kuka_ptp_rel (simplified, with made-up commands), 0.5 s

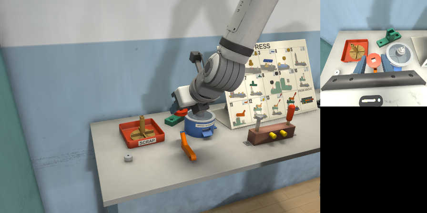R joints -31 29 131 -101 41 -26, 538 118 120, 65 -37 -67, -49 -87 0, 41. Torso joints 336. Camera 229 680 408, 51 -76 -40, -83 -56 0

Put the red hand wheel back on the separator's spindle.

PTP_REL {A1 9.10, A2 -3.60, A3 3.92, A4 1.54, A5 0.71, A6 0.68}
GRIP(35.1)
